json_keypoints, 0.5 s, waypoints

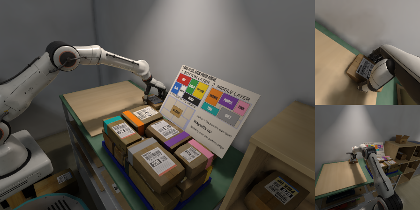R 875 -65 40, -1 0 -100, 98 -18 -1, 100, tips 22 6 177, 29 128 179, 6 129 178, -18 127 173, -39 126 155. Base. Camera 67 -735 625, 68 53 -51, 65 -76 8
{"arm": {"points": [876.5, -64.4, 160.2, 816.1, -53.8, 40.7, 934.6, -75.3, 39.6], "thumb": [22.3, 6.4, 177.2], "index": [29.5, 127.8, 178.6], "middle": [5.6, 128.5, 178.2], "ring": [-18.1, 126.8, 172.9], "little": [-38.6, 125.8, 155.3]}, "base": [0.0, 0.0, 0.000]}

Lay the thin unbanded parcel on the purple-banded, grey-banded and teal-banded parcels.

{"arm": {"points": [876.9, -64.4, 182.9, 824.9, -55.2, 63.4, 926.6, -73.7, 62.5], "thumb": [21.3, 25.4, 177.2], "index": [29.5, 116.8, 178.6], "middle": [5.6, 123.3, 177.2], "ring": [-18.0, 123.8, 172.9], "little": [-38.6, 126.8, 155.3]}, "base": [-0.2, -0.2, 0.000]}
